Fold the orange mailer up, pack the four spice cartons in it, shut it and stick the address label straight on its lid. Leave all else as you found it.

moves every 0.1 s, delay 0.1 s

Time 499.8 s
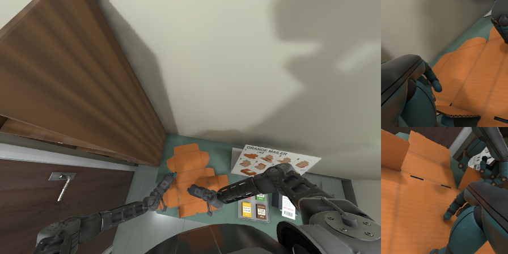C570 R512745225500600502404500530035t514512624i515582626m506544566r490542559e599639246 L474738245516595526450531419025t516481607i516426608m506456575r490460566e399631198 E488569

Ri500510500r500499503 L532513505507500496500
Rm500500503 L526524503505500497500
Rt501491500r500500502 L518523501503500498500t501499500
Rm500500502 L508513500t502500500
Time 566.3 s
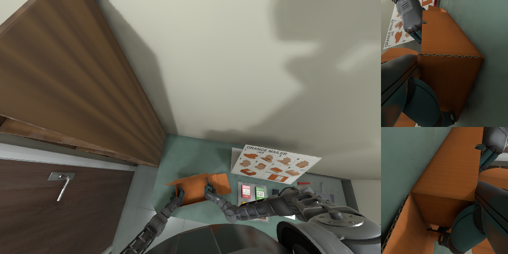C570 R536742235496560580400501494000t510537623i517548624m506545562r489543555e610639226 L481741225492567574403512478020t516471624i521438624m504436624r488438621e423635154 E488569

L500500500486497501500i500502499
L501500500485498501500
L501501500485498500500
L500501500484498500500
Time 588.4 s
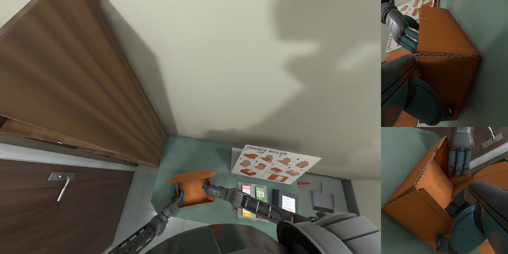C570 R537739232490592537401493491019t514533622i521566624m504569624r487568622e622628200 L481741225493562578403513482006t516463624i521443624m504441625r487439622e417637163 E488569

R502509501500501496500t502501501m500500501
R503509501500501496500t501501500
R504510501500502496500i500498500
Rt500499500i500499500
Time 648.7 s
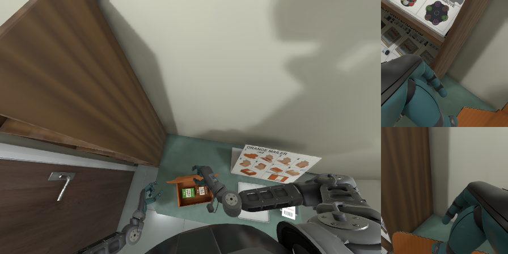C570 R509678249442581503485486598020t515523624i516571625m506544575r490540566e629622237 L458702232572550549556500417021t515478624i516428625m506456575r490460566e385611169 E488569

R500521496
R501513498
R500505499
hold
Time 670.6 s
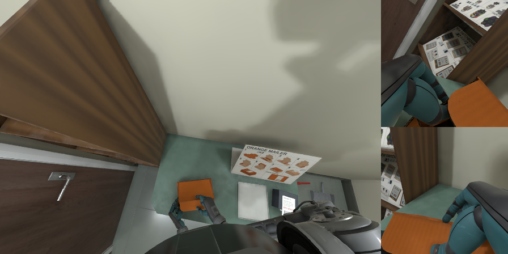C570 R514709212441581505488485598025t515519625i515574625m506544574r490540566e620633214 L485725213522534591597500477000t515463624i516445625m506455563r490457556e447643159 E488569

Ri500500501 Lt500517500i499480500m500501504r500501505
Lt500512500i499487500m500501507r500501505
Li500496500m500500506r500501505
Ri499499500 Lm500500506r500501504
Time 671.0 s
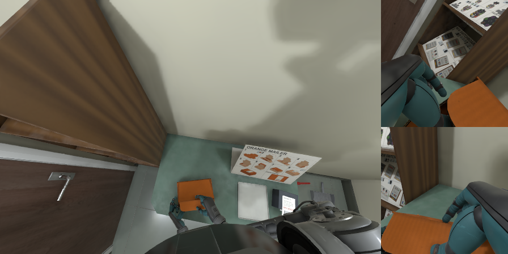C570 R514709212441581505488485598025t515519625i515575626m506544574r490540566e620633214 L485725213522534591597500477024t515479624i515426625m506456568r490458561e447643159 E488569

Lr500501503
Ri499498499
Ri500498499
Rt499500499
R500500500
Ri500498500
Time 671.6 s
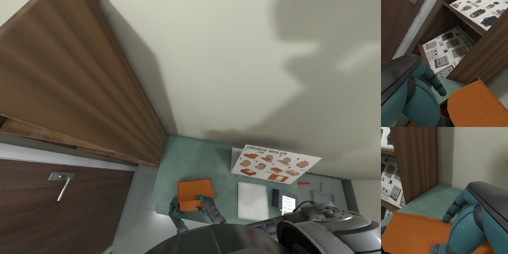C570 R514709212441581505488485598025t515519624i515575625m506544574r490540566e620633214 L485725213522534591597500477025t515481624i515426625m506456574r490460566e447643159 E488569

R500500500
Rt500506500i501493499m500500499r500501499
Rt501507500m500500497r500500498 L500500499
Ri501493499r500500497 L500499496
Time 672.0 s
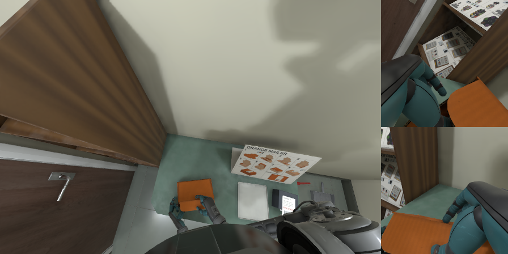C570 R514709212441581505488485598024t515519624i515574625m506544574r490540566e620633214 L485725213522534591597500477025t515481624i515426625m506456574r490460566e447643159 E488569

Rt500505499i500493499m500500497r500500497 L499498492
Rt499505499m500500497r500500497 L499498490
Rt499503500m500500497r500500497 L499498490
Rt499501500i500497500m500500497r500501498 L499498490
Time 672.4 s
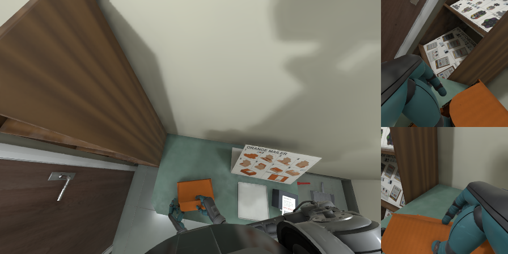C570 R514709212441581505488485598017t516525624i515571625m506544570r490540562e620633214 L485725210522534591597500477025t515481624i515426625m506456574r490460566e446642158 E488569

Rt499500500i500498500m500500499 L496497489
Rt499499500i500499500m500500501r500501501 L485493486
Rm500500502 L476489484500501501500t500506500i500494500e472492490
Rt499498500i500499500m500500502r500500502 L479489490499505506500t500518500i500482500
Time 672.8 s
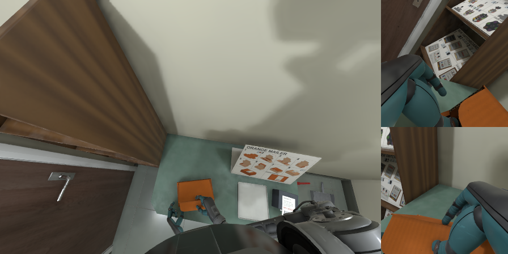C570 R515709212441581505488485598017t516525624i515571625m506544568r490541560e620633214 L483723206522534591597500477025t515481624i515426625m506456574r490460566e443640154 E488569

Ri500499500m500500502r500499502 L491492500499510511500t500524500i500476500
Ri500499500m500500502r500499502 L498494505499513513500
Rm500500502 L498494505499514514500
Rm500500502r500500501 L497493505499514514500t500502500i500499500
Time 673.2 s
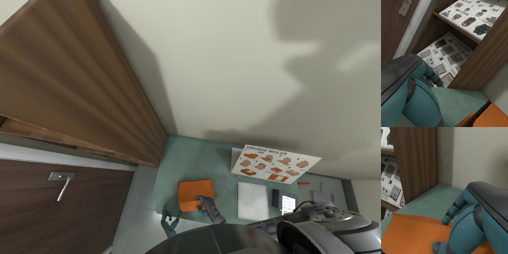C570 R515709212441581505488485598019t515523624i515571625m506544570r490541563e620633214 L478719204528539587593512465060t515504625i515401626m506456574r490460566e433638153 E488569

Rr500500501 L497493505499513514500
L497493505499513514500
Rm500500501 L498494505499514514500
L498493506499514513500
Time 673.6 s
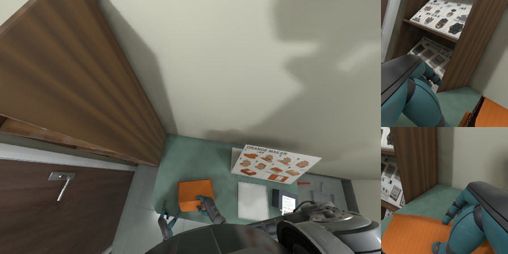C570 R514709212441581505488485598019t515523624i515571625m506543572r490540564e620633214 L477717206536548580580529447063t515506625i515400626m506456574r490460566e424635154 E488569

Ri500499500r500500501 L498493505499513513500
L498493505499513514500e478492508
L498494505499513514500
Ri500499500 L498493506499514514500
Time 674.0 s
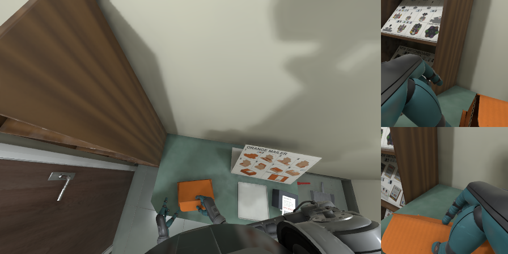C570 R515709212441581505488485598019t515523624i515572625m506543572r490540565e620633214 L476714208540558571560542432063t515506625i515400626m506456574r490460566e414632156 E488569

L499493505499514513500
L499493505499513513500
L499493506499513514500
L499493505499513514500
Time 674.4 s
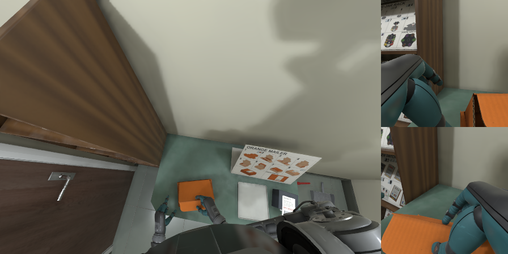C570 R514709212441581505488485598020t515523624i515572625m506543572r490540565e620633214 L475712210540567562536551422063t515506625i515400626m506456574r490460566e405627159 E488569

L498493506499513513500
L499493505498514513500
L499493505498514514500
L499493505499513514500
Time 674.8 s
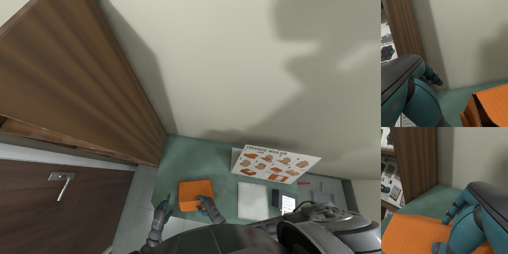C570 R514709212441581505488485598020t515523624i515572625m506543572r490540565e620633214 L475709212537577553509553416063t515506625i515400626m506456574r490460566e397622161 E488569

L499494505499513513500
L499494505499514513500
L499493506499514514500
L499493506499513514500
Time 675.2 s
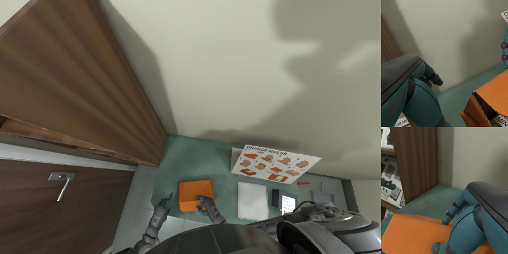C570 R514709212441581505488485598020t515523624i515572625m506543572r490540565e620633214 L474707213530585544481550416063t515506625i515400626m506456574r490460566e391616163 E488569

L500493505499513514500
L500494505498513513500
L500494505498513513500e491491507
L500493505499513514500
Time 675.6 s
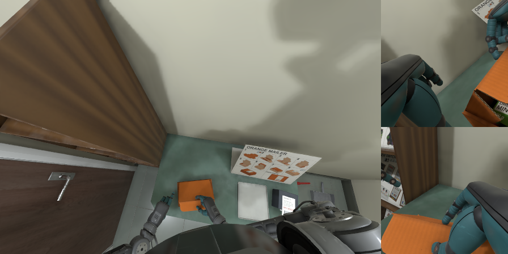C570 R514709212441581505488485598020t515523624i515572625m506543572r490540565e620633214 L474704216519591537455542421063t515506625i515400626m506456574r490460566e387611164 E488569

L500493505499514514500
L500494505499514514500
L500495506499513514500
L504496508499513513500
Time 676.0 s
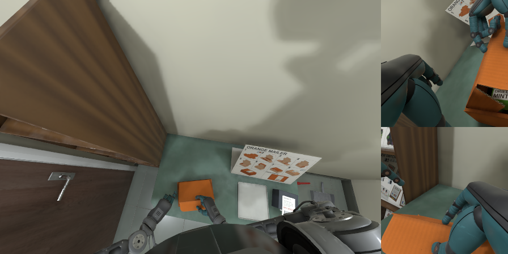C570 R514709212441581505488485598020t515523624i515572625m506543572r490540565e620633214 L473702218507594533433529431063t515506625i515400626m506456574r490460566e384608167 E488569

L510498512499514512500
L523502521499515510500
L535507530499515507500
L541510535500515505500
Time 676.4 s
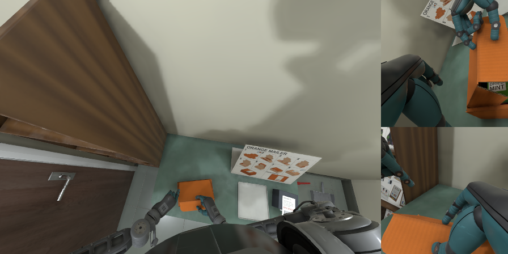C570 R514709212441581505488485598020t515523624i515572625m506543572r490540565e620633214 L478701223496595531417514446063t515506625i515400626m506456574r490460566e385612173 E488569

L540511533500515504500e519530558
L532511526499512504500e517519559
L523511521499509503500e515510551
L519511516499508502500e514504550
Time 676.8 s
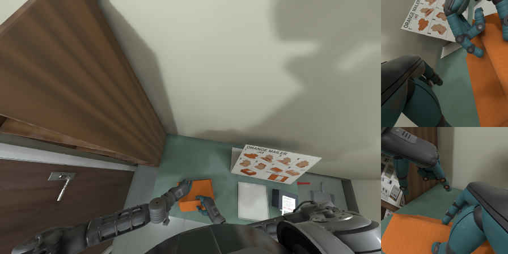C570 R514709212441581505488485598020t515522624i515571626m506543572r490540565e620633214 L494705237496595531407508464063t515506625i515400626m506456574r490460566e392625195 E488569

L518516515499509502500e517499560
L513532514499510504500e523499558
L509547510500510504500e528504544
L506553503499508502500e530509528
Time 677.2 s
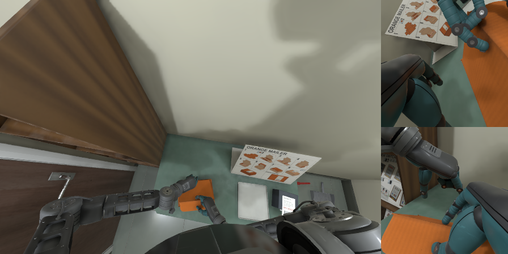C570 R514709212441581505488485598020t515522624i515571626m506543572r490540565e620633214 L501714244496595531403504476063t515506625i515400626m506456574r490460566e400626218 E488569

L503547498499505501500e527511515
L501527496e515507505
L501508494
hold
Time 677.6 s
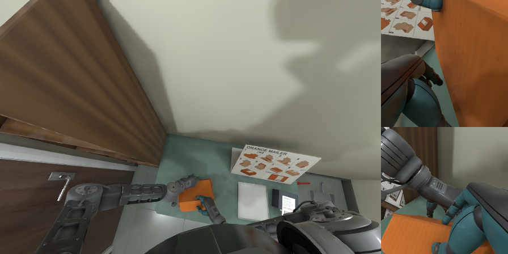C570 R514709212441581505488485598020t515522624i515571626m506543572r490540565e620633214 L503733244496595531401501484063t515506625i515400626m506456574r490460566e410630226 E488569

hold
hold
hold
R499501505506500500500 Lt502500500
R498503510511500501500t500498501i500501500m500500501
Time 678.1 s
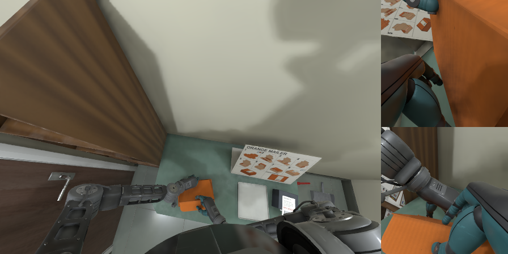C570 R514709212441581506488484598020t515522624i515571626m506543572r490540565e620633214 L503733243496595530401501484063t514506625i515400626m506456574r490460566e410630225 E488569

R498505513511500502500t499496501i500504500r500500501 L500500499
R498507514509500501500t500496500i500506500m500500502 Lt502500499
R498508514504500500500
R498510514500501500500r500500502
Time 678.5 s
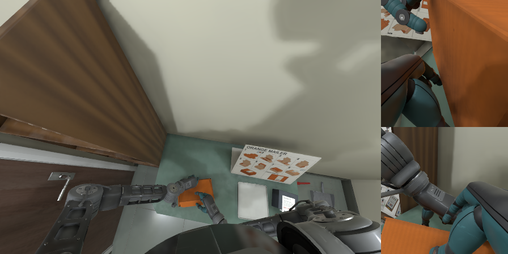C570 R514711217440578517487470595031t515514625i515576626m506543574r490540565e618635215 L503733243496595530401501484063t513506624i515401626m506456574r490460566e410630225 E488569

R499512507505501501500 L501500499500500500500t504500500
R500514497512500502500t499506500
R500515491514500502500t498507500 Lt504500501
R500515491512500502500t498508500
